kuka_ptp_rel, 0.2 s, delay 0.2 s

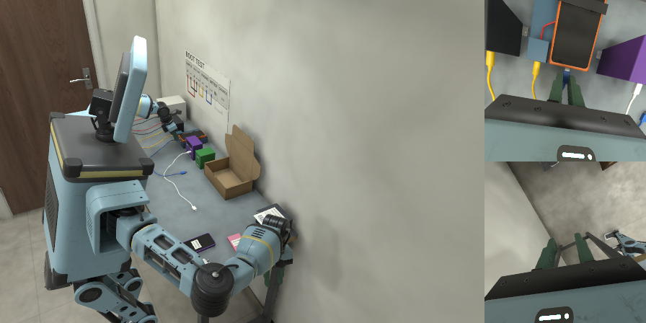R joints 97 74 -87 102 75 -95 134, 421 -501 966, -7 -26 -96, -96 27 0, 36. L joints 108 74 -112 78 94 -49 4, 515 576 909, 35 0 -94, -1 -100 0, 11. Torso joints 478. Base. Camera -76 -969 1907, 47 67 -57, 85 -53 7

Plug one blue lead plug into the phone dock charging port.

L: PTP_REL {A1 -0.31, A2 -0.94, A3 0.28, A4 -1.20, A5 0.51, A6 -0.06, A7 -0.38}
L: GRIP(0.3)
